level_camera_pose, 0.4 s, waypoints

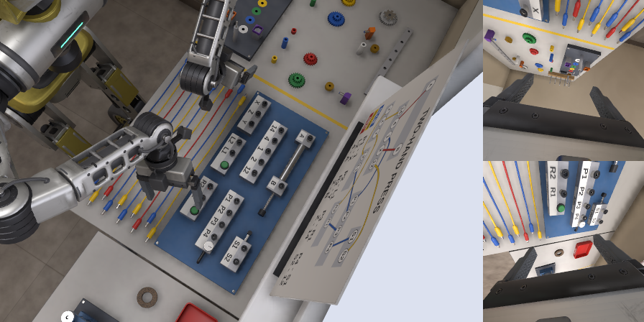R -74 1001 251, 16 89 -42, 94 -28 -22, 110. L 55 968 604, 39 64 66, -86 -1 51, 110. Base. Camera 1163, 8 94 33, 100 -8 0
R482750313516589458594472478110 L514742401539564566414499551110 B500500500

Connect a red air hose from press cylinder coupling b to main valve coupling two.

R463747307476576440590494457110
